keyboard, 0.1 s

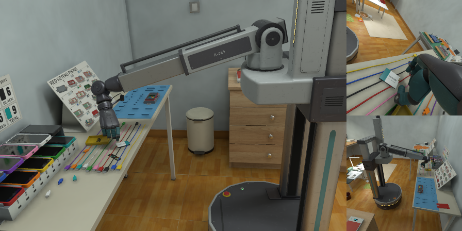R -293 590 1121, -1 100 1, 38 1 -92, 21, tips 16 20 105, 16 76 105, 6 36 87, -8 32 79, -18 32 71. Base. Camera 1405, -3 40 91, 100 7 0

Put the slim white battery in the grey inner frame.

> x1
